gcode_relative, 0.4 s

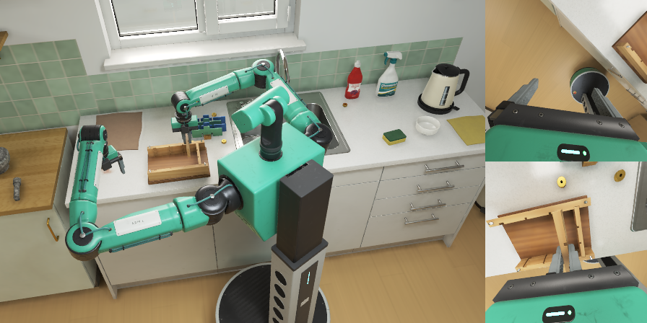R 561 39 148, -1 -1 -100, -51 -86 1, 11. L 465 443 256, 0 0 -100, 0 -100 0, 110. Base. Camera -728 727 1408, 57 -44 -70, -63 -78 -2

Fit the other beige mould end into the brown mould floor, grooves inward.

T1 G91 G1 X44.4 Y80.6 Z-0.1 A-0.1 B-0.1 C0.5 S0.2
